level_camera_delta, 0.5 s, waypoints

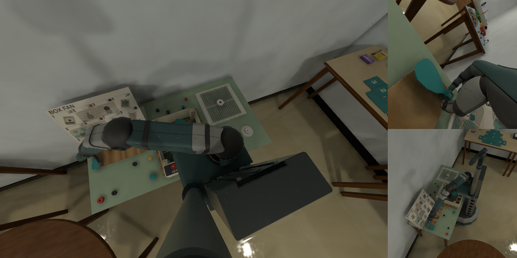R -615 799 141, -11 95 29, -94 0 -35, 14, tips 15 26 124, 15 67 126, 6 44 74. Base. Camera 1573, 0 93 36, 100 0 0

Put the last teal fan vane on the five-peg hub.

R500500500500500500489t500507500i501489499m500500500 B500500500
